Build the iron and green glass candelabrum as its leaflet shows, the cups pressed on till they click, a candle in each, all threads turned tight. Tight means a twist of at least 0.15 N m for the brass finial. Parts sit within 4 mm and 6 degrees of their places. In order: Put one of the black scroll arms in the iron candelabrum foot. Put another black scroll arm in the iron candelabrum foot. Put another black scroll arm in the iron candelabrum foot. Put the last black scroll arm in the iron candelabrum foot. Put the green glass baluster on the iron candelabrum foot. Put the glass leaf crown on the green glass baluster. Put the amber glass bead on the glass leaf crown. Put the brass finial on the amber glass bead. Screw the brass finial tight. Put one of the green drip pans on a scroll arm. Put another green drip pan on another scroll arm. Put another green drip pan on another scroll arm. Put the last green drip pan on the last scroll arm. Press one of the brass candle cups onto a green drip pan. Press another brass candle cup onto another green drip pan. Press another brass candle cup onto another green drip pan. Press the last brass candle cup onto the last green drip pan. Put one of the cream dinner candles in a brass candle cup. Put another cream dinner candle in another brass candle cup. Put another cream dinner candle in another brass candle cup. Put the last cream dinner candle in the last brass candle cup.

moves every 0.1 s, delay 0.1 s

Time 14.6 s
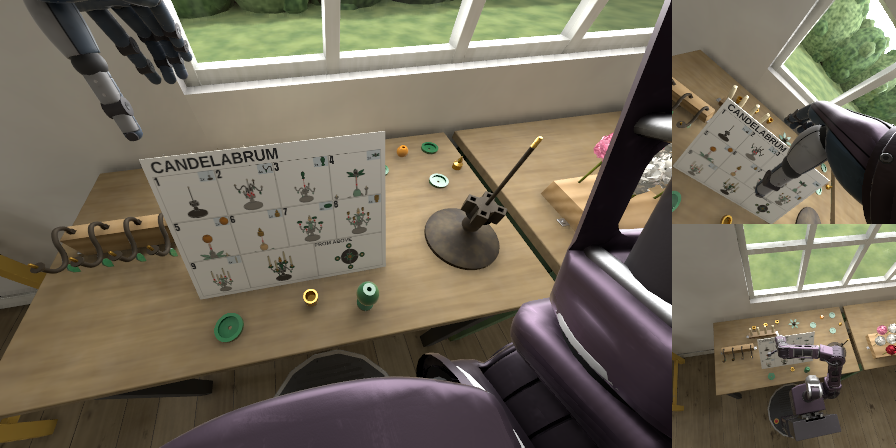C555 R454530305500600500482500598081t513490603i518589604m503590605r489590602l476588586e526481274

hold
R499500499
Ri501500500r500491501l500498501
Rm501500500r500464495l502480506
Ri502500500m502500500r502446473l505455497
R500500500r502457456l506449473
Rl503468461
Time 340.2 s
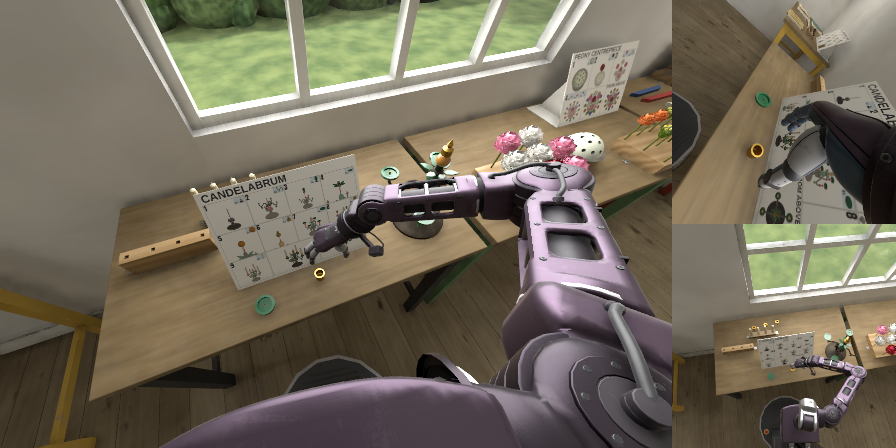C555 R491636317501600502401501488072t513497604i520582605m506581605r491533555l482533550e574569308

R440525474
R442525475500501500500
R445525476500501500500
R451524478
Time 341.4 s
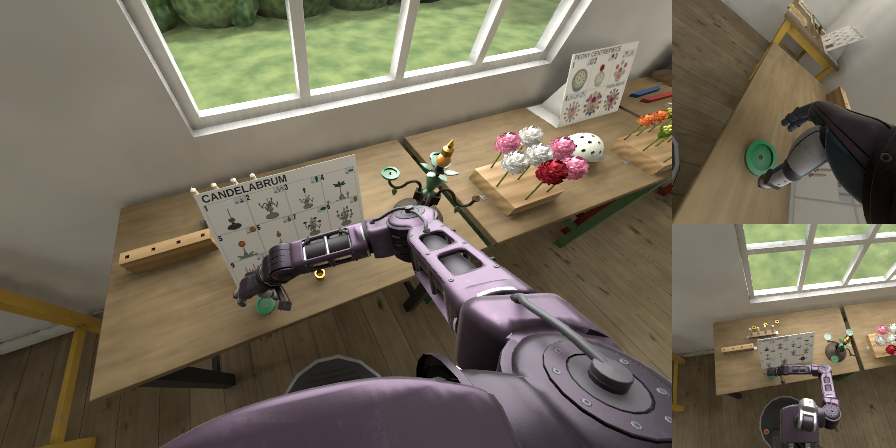C555 R448657298500600500401500490072t513497604i520582605m506581605r491533555l482533550e534593307

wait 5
R500500499
hold
hold
R500509500e498501500
R499518501
R499527502
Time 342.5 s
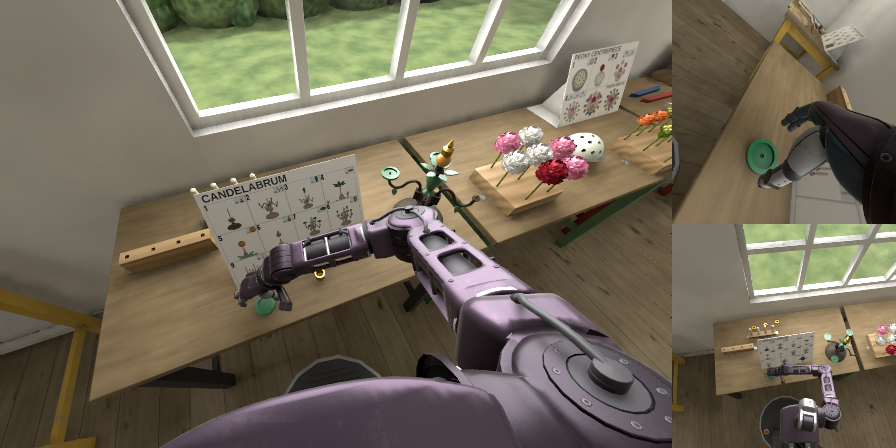C555 R449659299500600500400500490072t513497604i520582605m506581605r491533555l482533550e534593307

R499530501
R499526500
R499519499
R500510500
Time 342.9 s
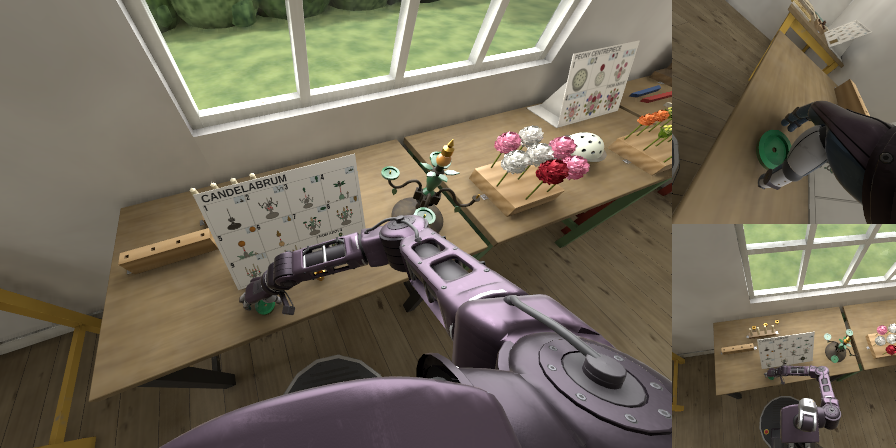C555 R448669299500600500400500490072t513497604i520582605m506581605r491533555l482533550e531597305

hold
hold
Rt500506500i500493500m500494500
Rt500512500i500487500m500488500
Rt500512500m500488500
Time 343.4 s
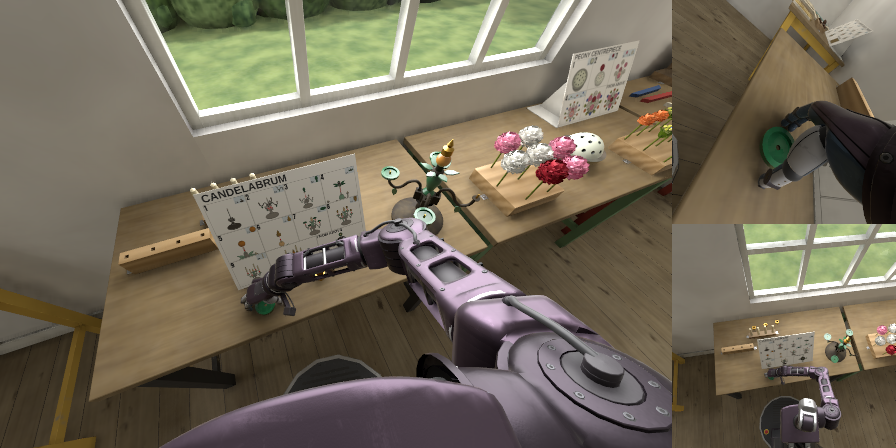C555 R448671299500600500400500490072t513497604i520581605m506582605r491533555l482533550e531598304

Rt500504500i500499500m500498500
Rt500509500i499496500m500496500r500501498l500500499
Rt500515499i499493500m500494499r500500497l501500498
Rt501515499m500493499
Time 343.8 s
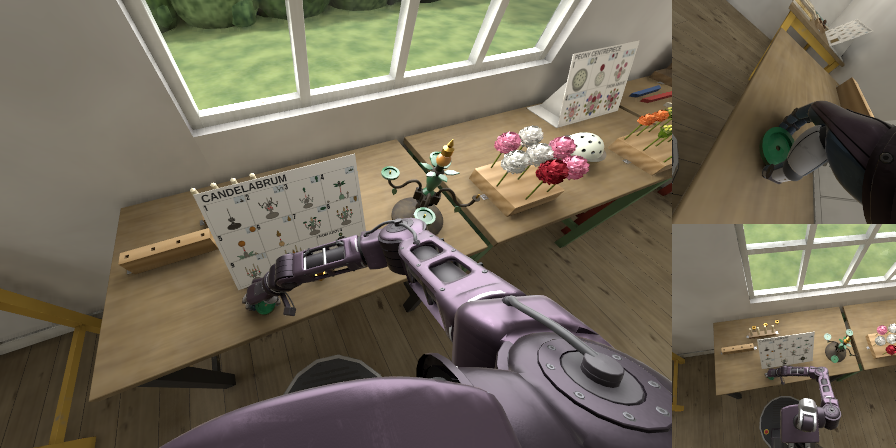C555 R449671299500600500400500490052t513507605i520572605m506572605r491534555l482533550e531598304

Rt501515498i500491499m500491498r500500498l501500498
Rm500491499r500500498l501500498
Rr500500498
Rr500500498l500500498
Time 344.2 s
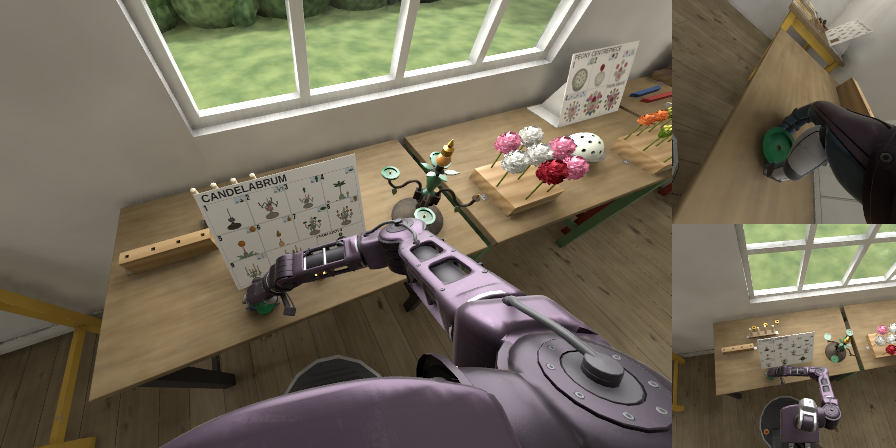C555 R449671299500600500400500490049t513509605i520570605m506571605r491534552l483533547e531598304

hold
R501495500i499493500m499493499r500500498l500500498
R503487501
R512476505500501500500t501514499r500501498l500501499
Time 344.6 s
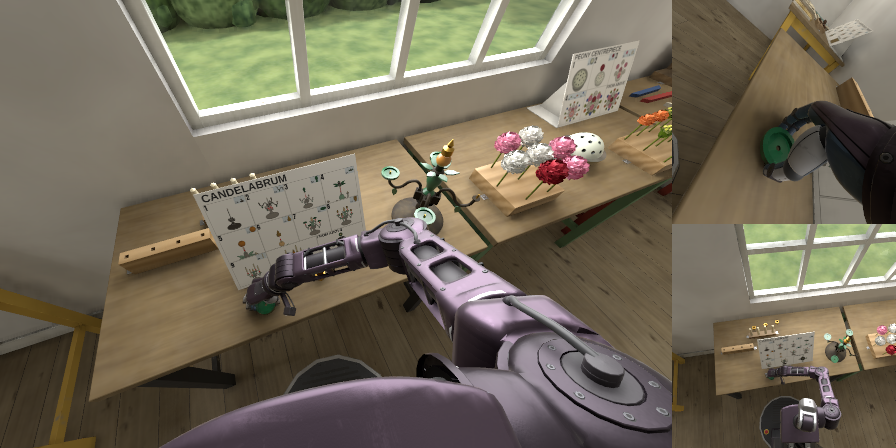C555 R449671299500600500400500490049t513509604i520570605m505571605r492533550l482533545e531598304

R527467510m500493499l500501499
R540461517
R549458520r500501499l500501499e550463516
R552458522499498500500
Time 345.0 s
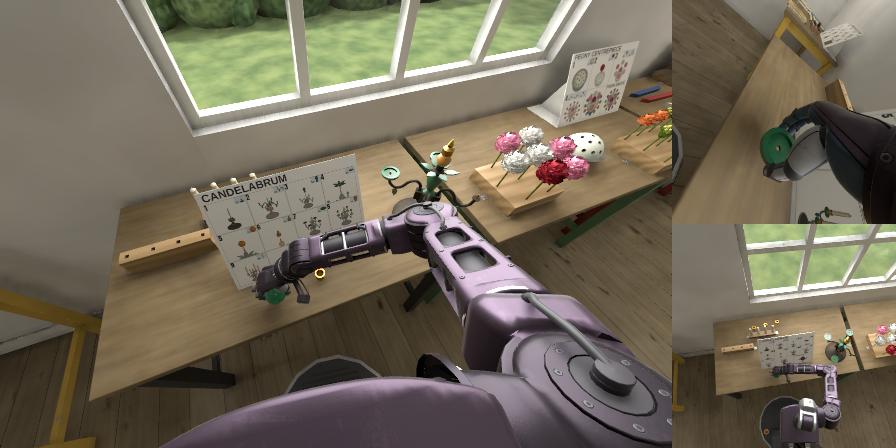C555 R460658304500600501400500491049t513509605i520570605m505571605r492534548l482534544e542592308

R554458522499496500500
R553459522499495499500
R554459522500494499500
R554460523500495499500
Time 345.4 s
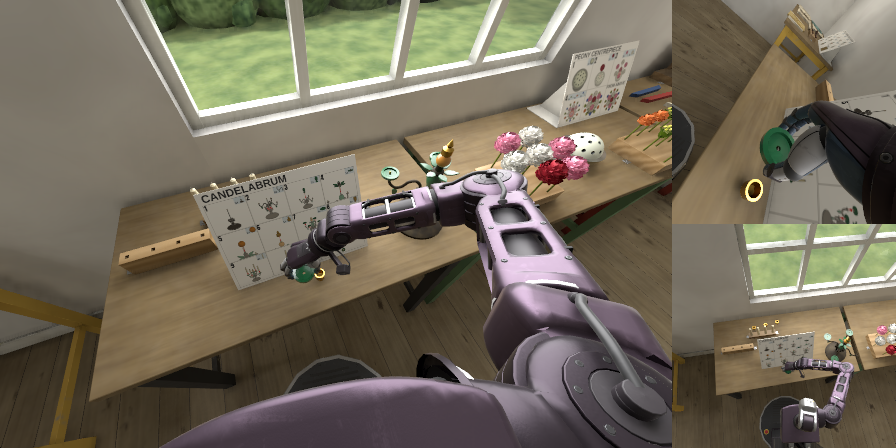C555 R478644311500600500401500487049t513509605i520570605m505571605r492535547l482535543e562576311

R554461523499495500500
R555461523
R555462523
R556463524500501500500
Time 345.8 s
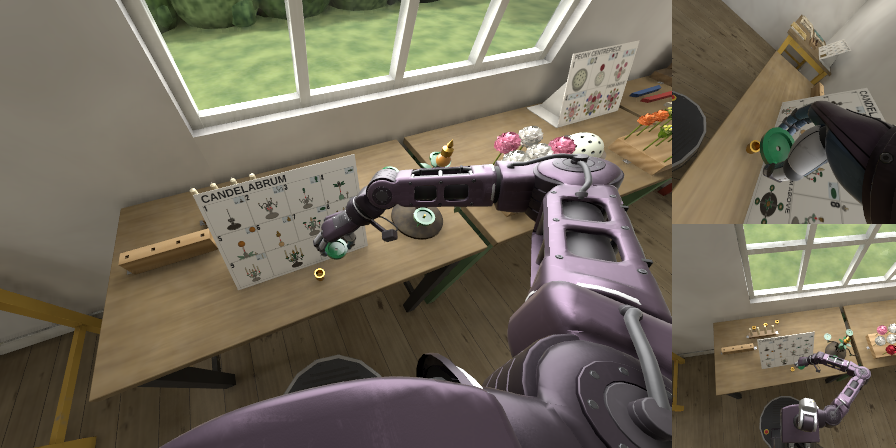C555 R501627321500600500402500481049t513509605i520570605m505571605r492535547l482535543e580564305

R556464524500504500500
R557464525500507499500e531480472
R558465525499511499500
R558466525499514499500
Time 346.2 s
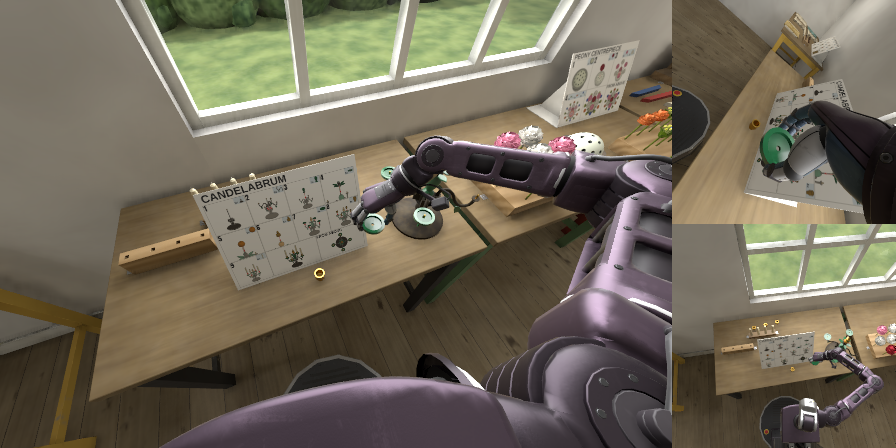C555 R523613330500600501401500487049t513509605i520570605m505571605r492535547l482535543e593557295

R558469525500518500500
R559470525500521500500
R560471525500524500500
R560473525500525499500
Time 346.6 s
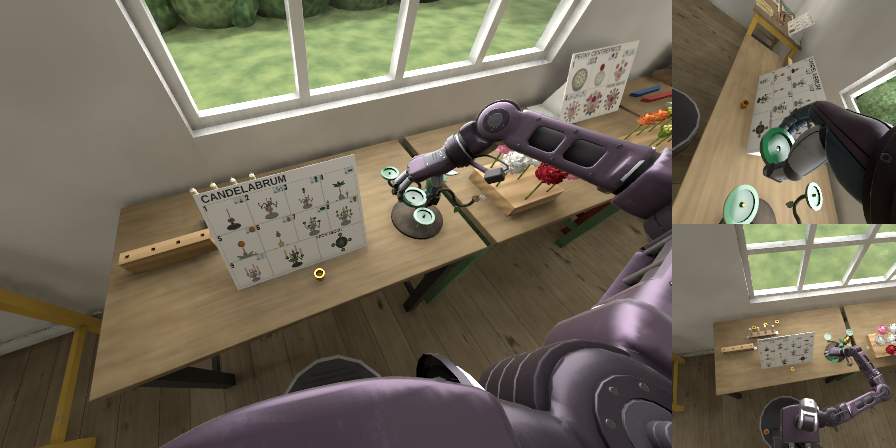C555 R546602340499600500401499512049t513509605i520570605m505571605r492535547l482535543e601553284

R561476526500527499500
R562480527500527499500
R563484528500527499500
R564492528500526499500
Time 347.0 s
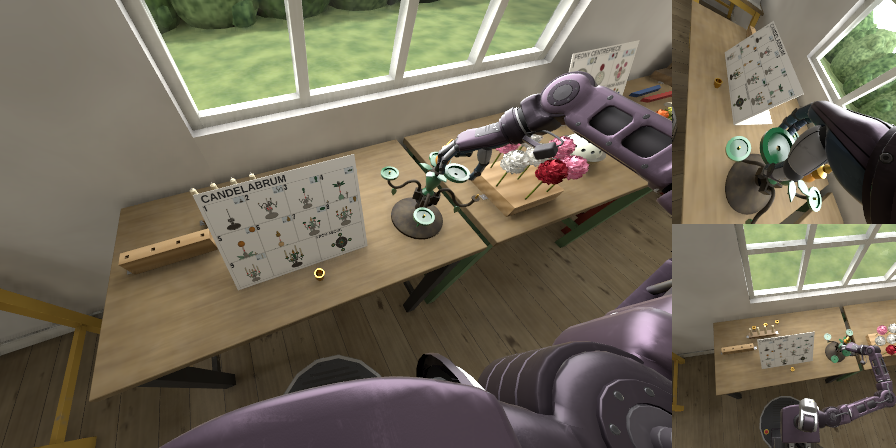C555 R570593350500600500411500545049t513509605i520570605m505571605r492535547l482535543e605551278

R563503527500525499500
R557517524500522499500
R547531520501518499500
R533540515501513499500e493507512
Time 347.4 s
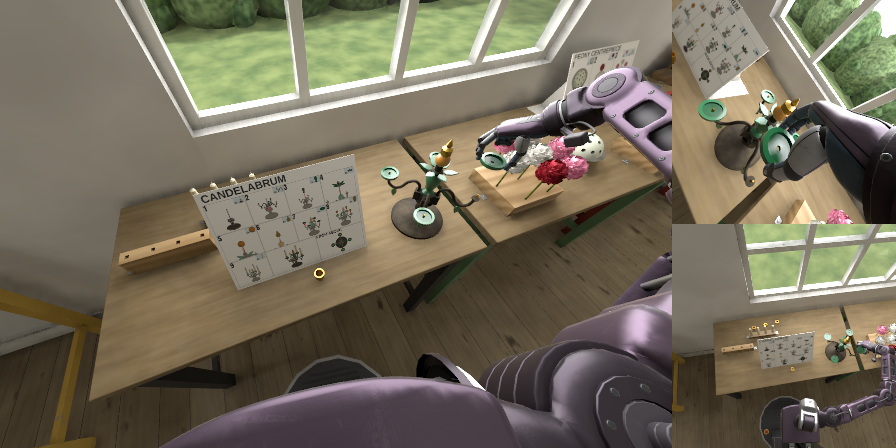C555 R591594359499600499427500568049t513509605i520570605m505571605r492535547l482535543e604551279

R519541509501509499500
R509534504501506499500
R503527501
R500516500500502499500
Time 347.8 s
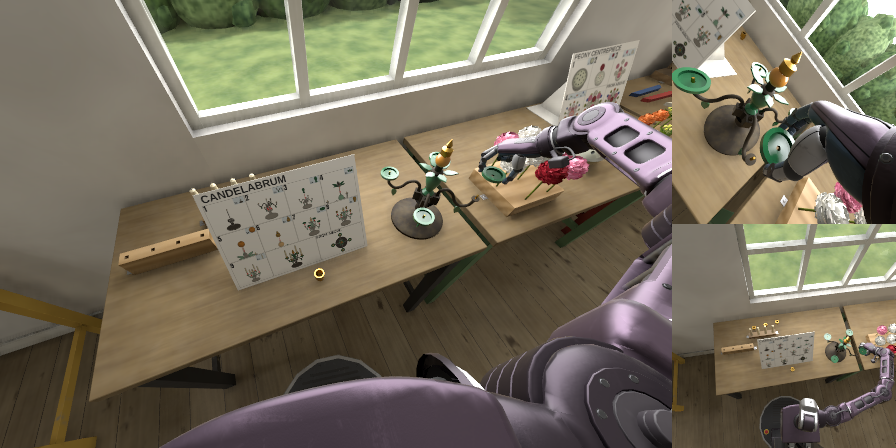C555 R601610363499600500437500578049t513509605i520570605m505571605r492535547l482535543e602555283

hold
hold
hold
hold
hold
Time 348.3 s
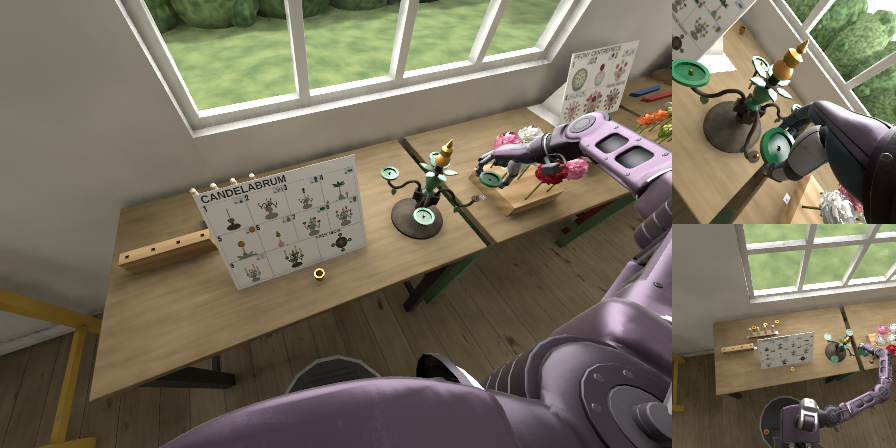C555 R601613363500600500438500579049t513509605i520570605m505571605r492535547l482535543e601556283

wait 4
R498499498
hold
hold
hold
R498506499
R498514498501500501500
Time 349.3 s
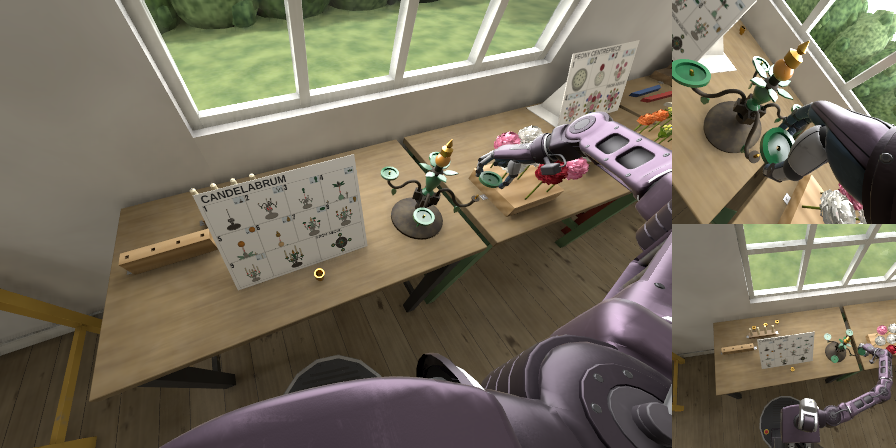C555 R601613363500600500438500579049t513509605i520570605m505571605r492535547l482535543e602556283

R498522498
R498524498501500501500
R498521498
R498515498
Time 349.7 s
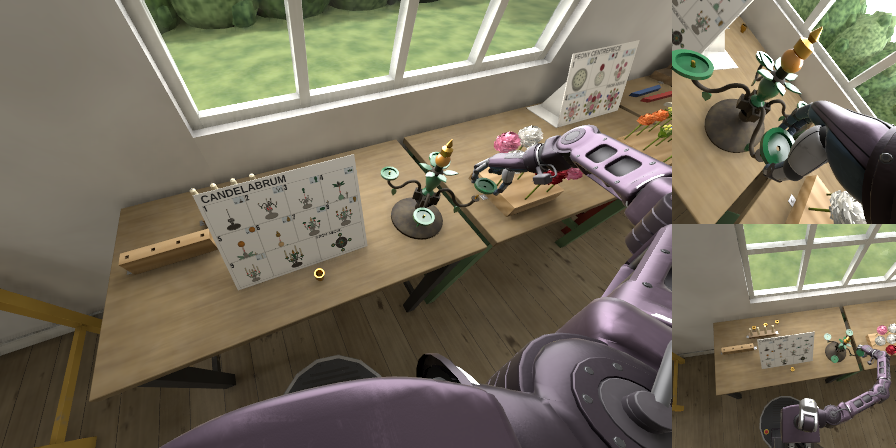C555 R600619363499600501438499579049t513509605i520570605m505571605r492535547l482535543e601559284

R498508499
hold
hold
hold
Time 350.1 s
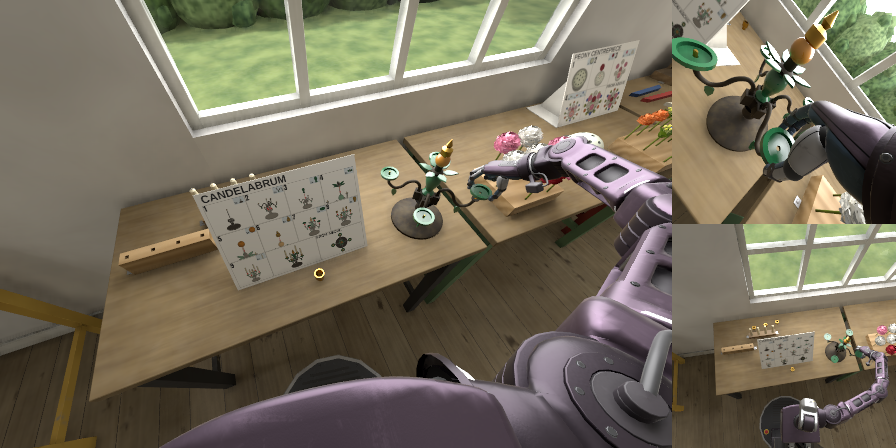C555 R600625362499600501438498579049t513509605i520570605m505571605r492535547l482535543e600561285

hold
R499501499
R499503499
R498504499
R499505499
R499505499
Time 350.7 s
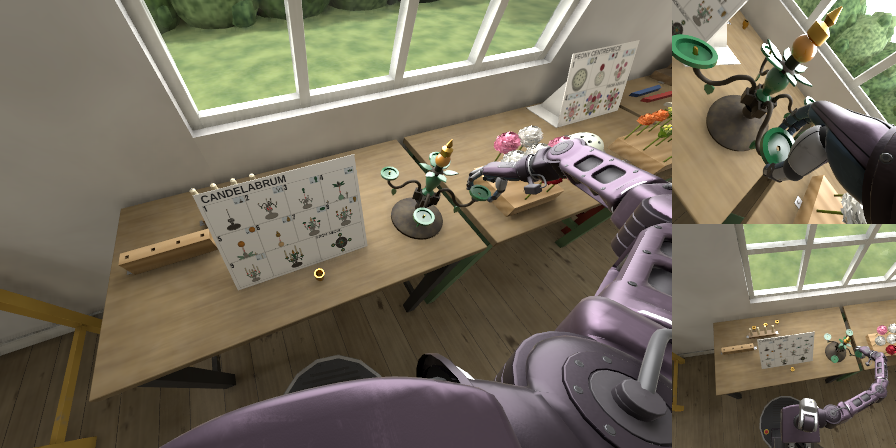C555 R600626362499600501438498579049t513509605i520570605m505571605r492535547l482535543e600562285

R499505499
R498505499
R498505499
R498505499
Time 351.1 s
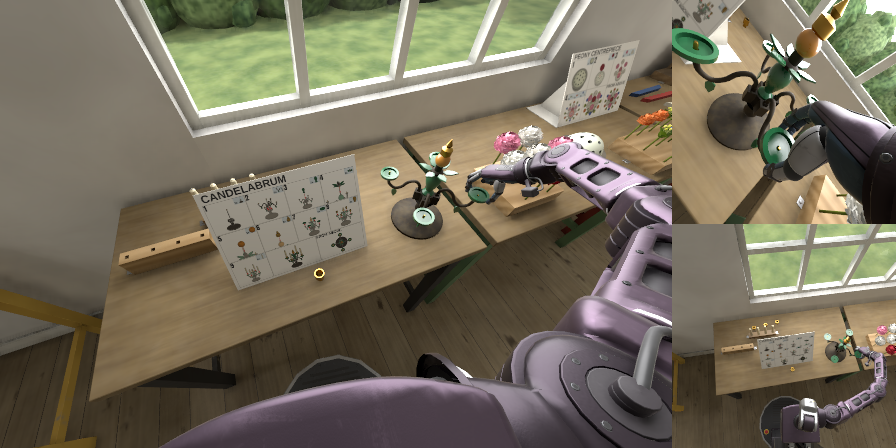C555 R600629362499600501438498579049t513509605i520570605m505571605r492535547l482535543e599563285

R498504499
R499504499
R499504499
R499503499
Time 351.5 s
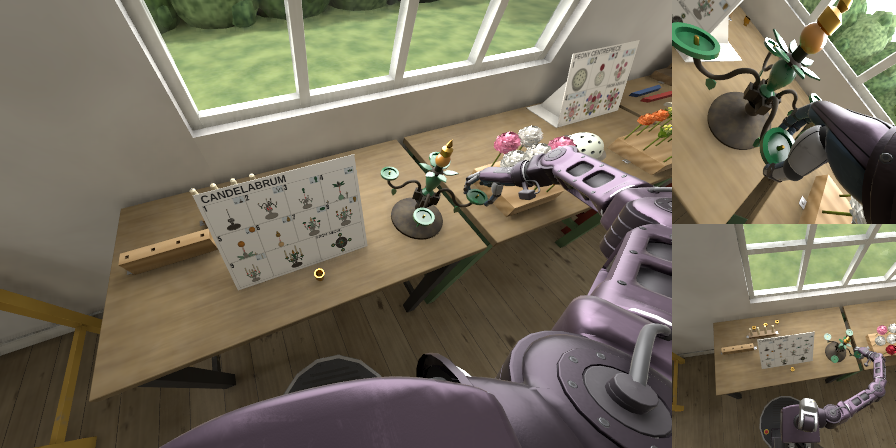C555 R600630363499600501438498579049t513509605i520570605m505571605r492535547l482535543e598564286

hold
R499499499
Rt502514498i498493499m501493499r500501499l500501500
hold
hold
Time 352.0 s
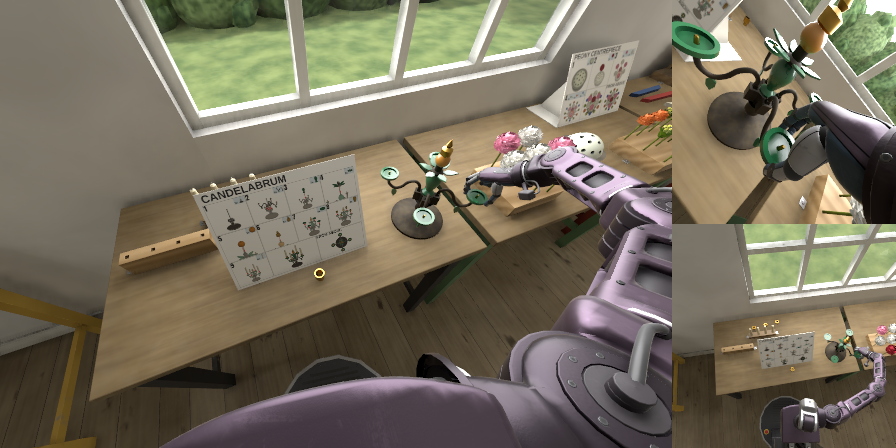C555 R600631363498600501438498579049t513509605i520570605m505571605r492535547l482535543e598564286

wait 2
Rt501508500i500496500m500496500
Rt500501500i500499500m500499500
Rt500498500i500502500m500502500
Rt500496500i500504500m500504500
Rt500492500i500509500m500509500r500500501l500500501
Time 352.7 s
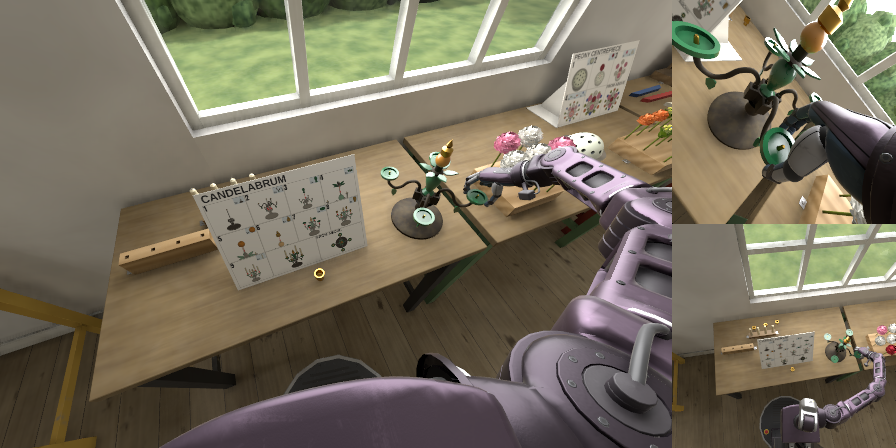C555 R600631363499600501438498579053t513506604i519571605m506572605r492536547l481535543e598564286

Ri500507500m500507500r500499503l500499502
Rt500496500m500503500r500498506l501498505
Rr500500504l500499503
R498495499r500500502l501499504
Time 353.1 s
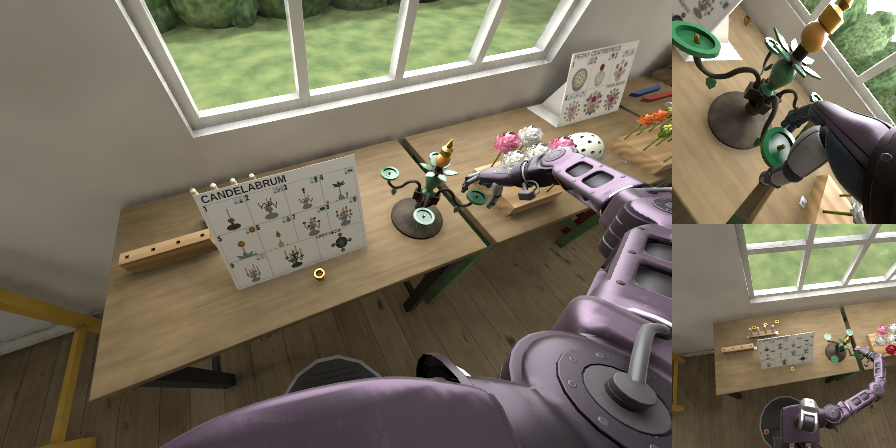C555 R600631363499600501438498579067t513500604i519579605m506579605r492534551l482534546e598564286

R498487499r500500502l501499503
R499481499
R499479499l500500501
R499484498r500500502
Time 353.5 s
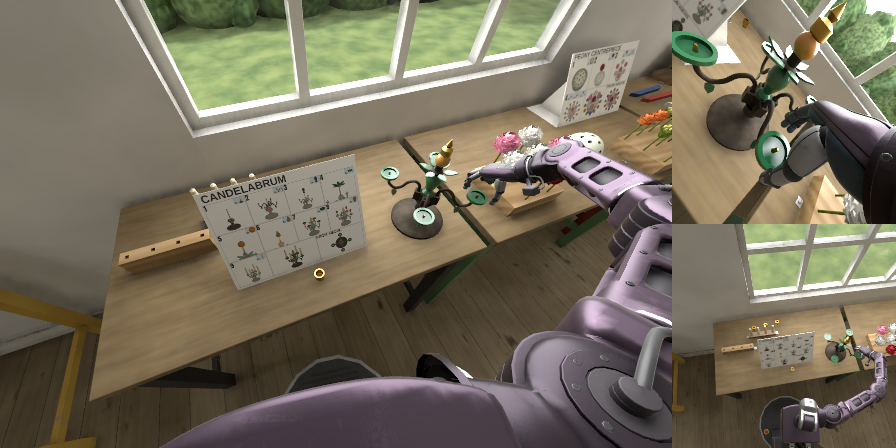C555 R600626363499600501438499579067t513500604i519579605m506579605r492534553l482533549e599563285

hold
R499497499
Rr500499501
hold
R498498499t500506500i500495500m500495500
R498490499i500494500
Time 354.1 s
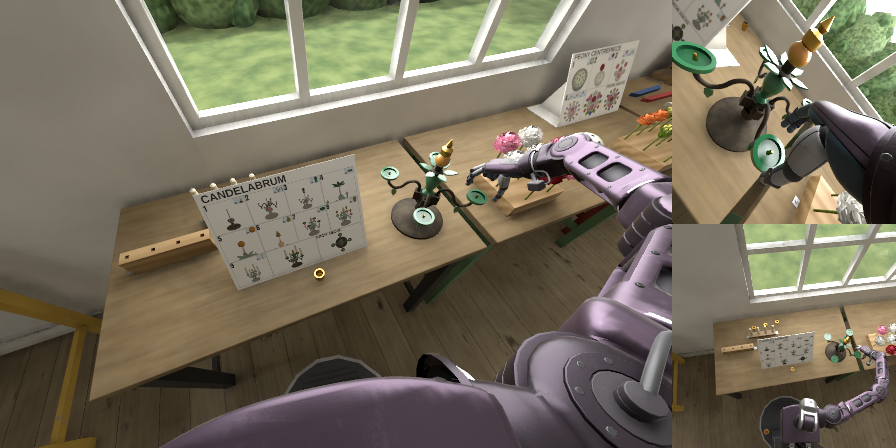C555 R600623362499600501438498579067t513500604i519579605m506579605r492534556l482533550e600561284

R498479499500499500500t499506500m500495500
R496461498500496500500t499505500i501494500m500495500
R493447496500493500500t500505500m500495500
R486437494500490500500t500505500i500497500m500498500r500500499
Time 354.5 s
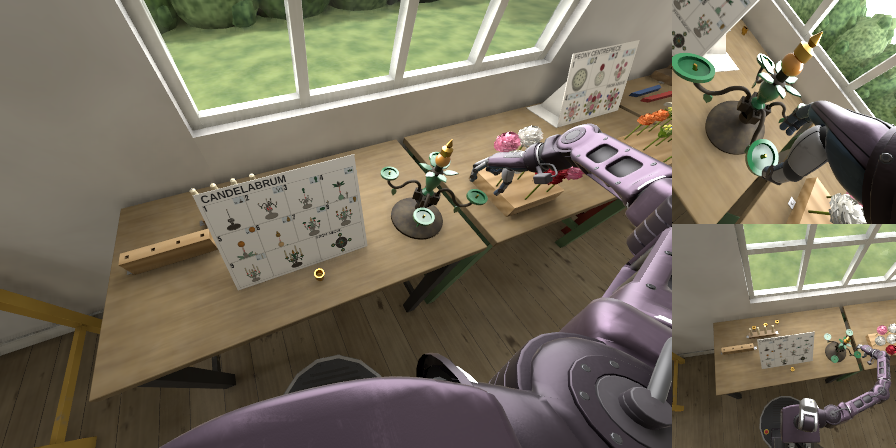C555 R599616362499600501437498577053t512506604i520572605m506572605r492533556l482533550e602558283

R478434491500486500500t500502500i500499500m500498500r500501500
R466439486500483500500t500504500i500497500m500497500
R455447482499480500500t500499500i500499500m500499500
R444462478499479500500t500499500
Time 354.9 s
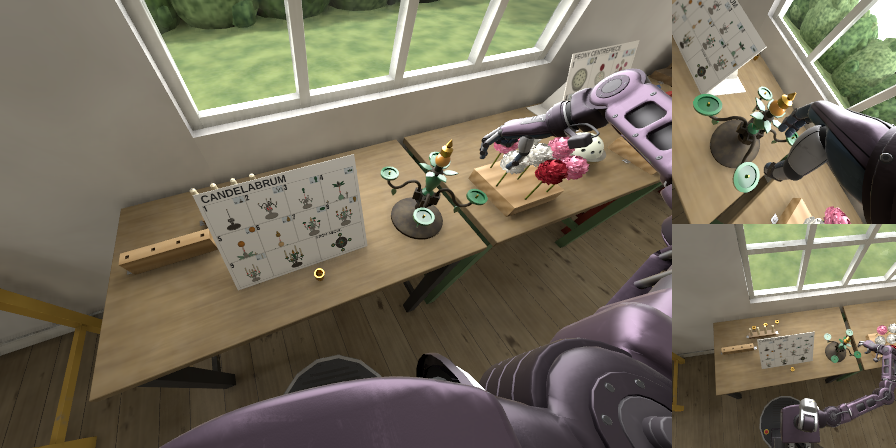C555 R592592359499600501425498566045t513511604i520569605m506569605r492534555l482533550e603552280

R437477475499479500500i500501500e500492498
R432493473500480501500e500495499
R431504473500482501500
R431515473499485501500
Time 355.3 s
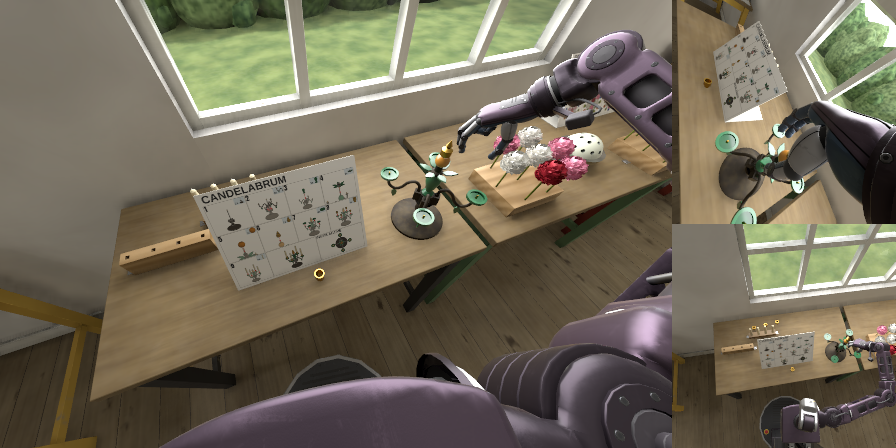C555 R570582351500600501410499543046t512510604i520568605m506569605r492534556l482533550e604549279

R433522473499488500500
R435529474499492501500
R437533475
R438537475500502501500e492506514
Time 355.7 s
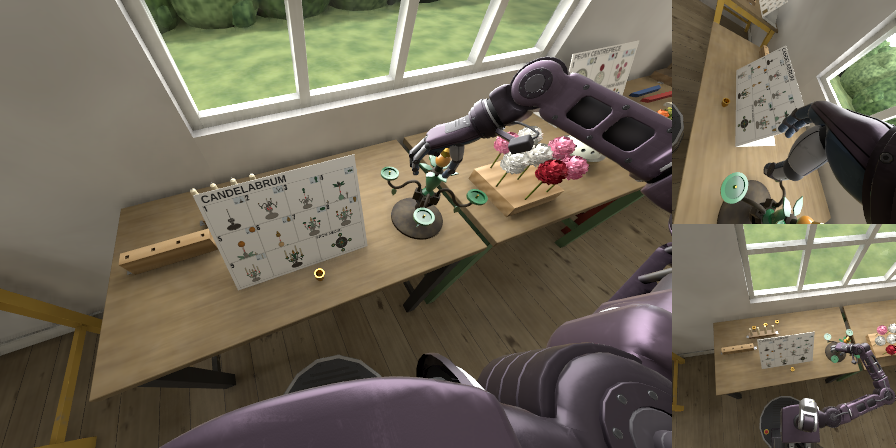C555 R548587342500600500404500529046t512510604i520568605m506569605r492534556l482533550e603550281

R440539476500506501500
R441542476500509501500
R442545476499512501500
R445547477500514500500
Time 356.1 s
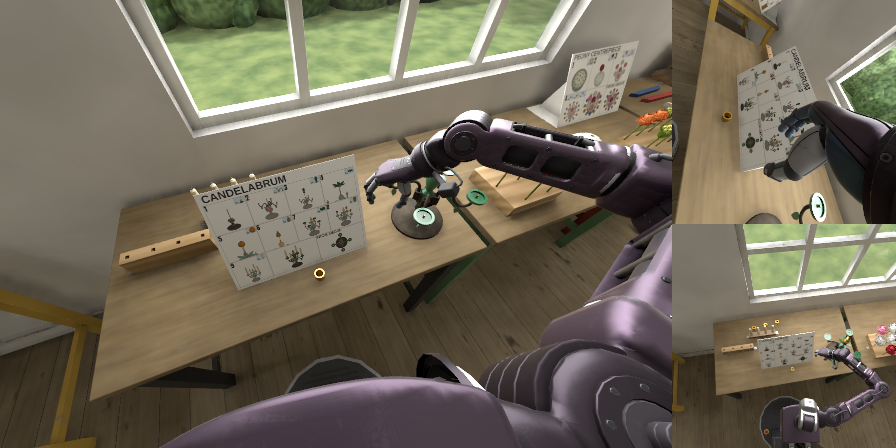C555 R523603333500600500406500534046t512510604i520568605m506569605r492534556l482533550e598553288

R446550477500516501500
R449552479500515501500
R451554480500514501500
R457555482500512501500
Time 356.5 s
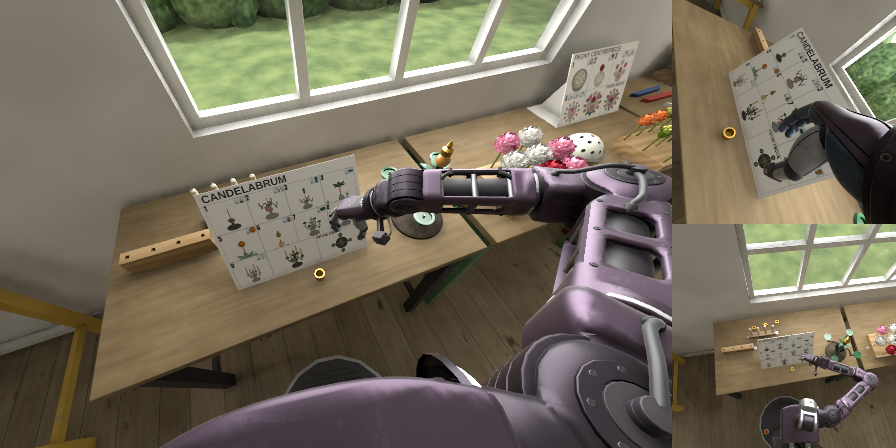C555 R503622325500600500414500551046t512510604i520568605m506569605r492534556l482533550e587564299

R462554483500510501500
R472549486500506501500e470540501
R480543489500504500500
R488534493
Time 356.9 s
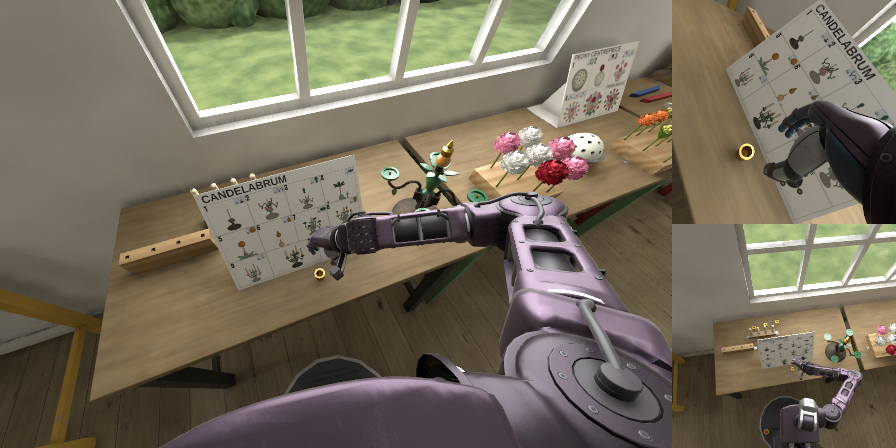C555 R491639320500600500421500562046t512510604i520568605m506569605r492534556l482533550e574582303

R493524496
R497513498
hold
hold
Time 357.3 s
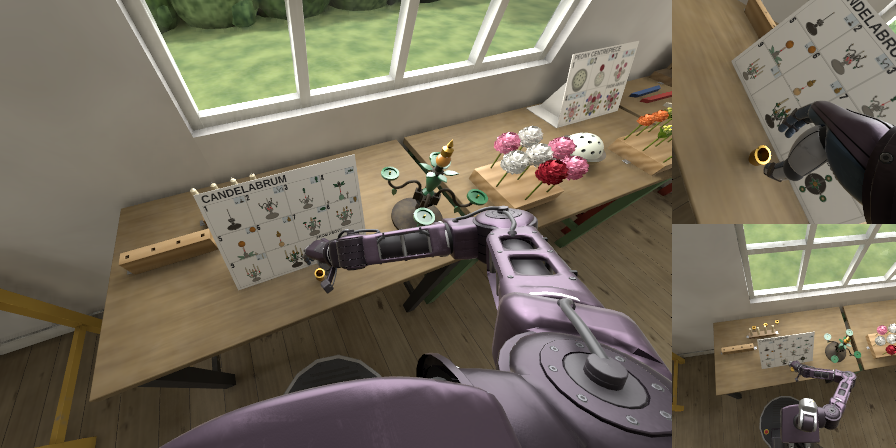C555 R486652319500600499423500564046t512510604i520568605m506569605r492534556l482533550e569588302

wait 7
R500501500
hold
hold
hold
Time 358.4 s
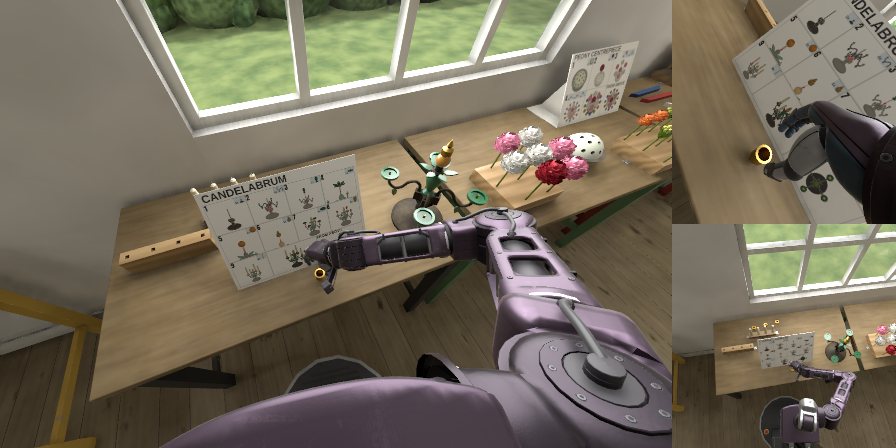C555 R487652319500600500423500564046t512510604i520568605m506569605r492534556l482533550e569589302

R499508500
R499518500
R499527500
R499530500
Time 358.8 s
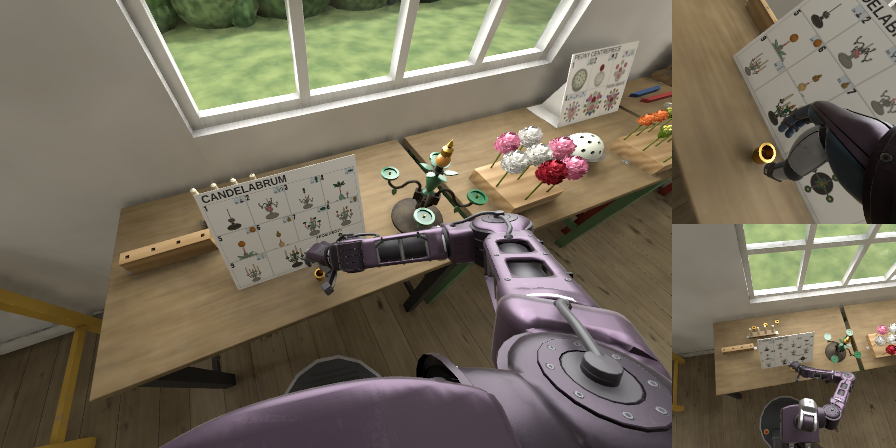C555 R486656319500600499423500564046t512510604i520568605m506569605r492534556l482533550e569590301

R499526500
R499519499
R500510499
hold
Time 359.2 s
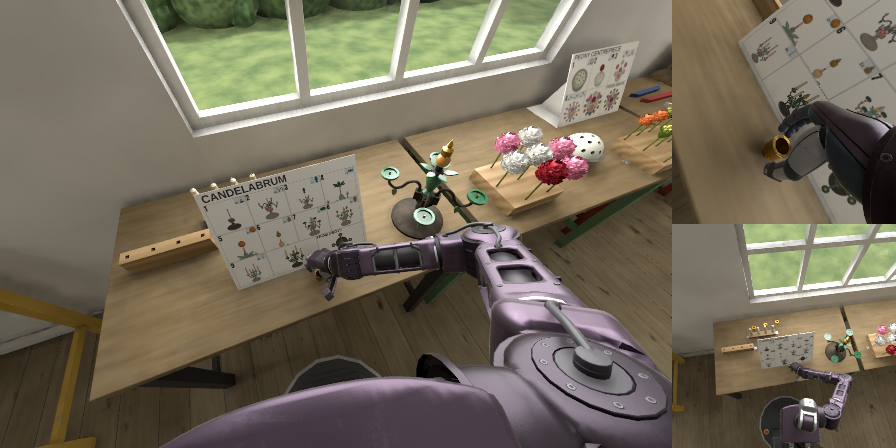C555 R486665319500600499423500564046t512510604i520568605m506569605r492534556l482533550e567595298

hold
R499500500
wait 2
Rt500512500i500488500m500488500
hold
Rt500512500i500488500m500488500
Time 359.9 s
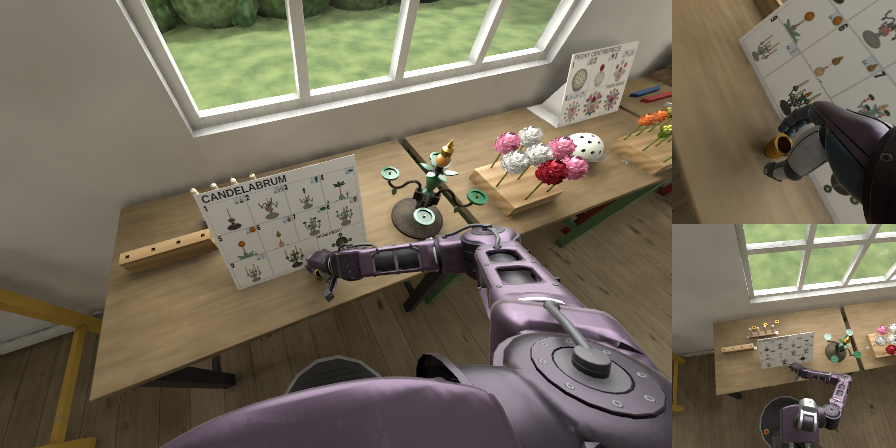C555 R487666319500600500423500564042t512512605i520566605m506566606r492534556l482533550e566596298

Rt500509500
Rt500499500i500499500m500499500
Rt501504498i499498499m499497498r500500499
Rt501508497i499496498m499495497r500500498l500500498
